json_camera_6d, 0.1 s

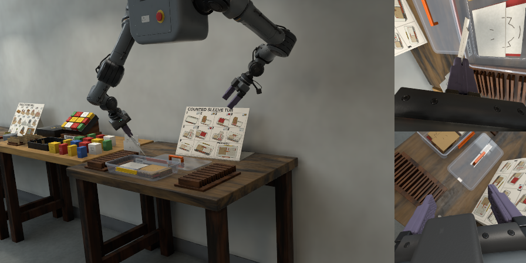R 150 -147 2060, -61 73 29, -17 -48 86, 94. L -349 13 2173, 41 72 57, -77 60 -20, 0. Base. Camera 1398, -6 -98 -19
{"right": {"position": [0.150, -0.147, 2.060], "rotation": [-0.770, -0.479, -0.421, -0.171, -0.481, 0.860], "gripper": 0.094}, "left": {"position": [-0.349, 0.013, 2.173], "rotation": [0.488, 0.354, -0.798, -0.772, 0.602, -0.205], "gripper": 0.000}, "base": [0.000, 0.000, 0.000]}

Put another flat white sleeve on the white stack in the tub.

{"right": {"position": [0.150, -0.147, 2.061], "rotation": [-0.770, -0.479, -0.421, -0.170, -0.482, 0.860], "gripper": 0.094}, "left": {"position": [-0.359, 0.038, 2.159], "rotation": [0.707, 0.156, -0.689, -0.543, 0.744, -0.389], "gripper": 0.000}, "base": [0.000, 0.000, 0.000]}
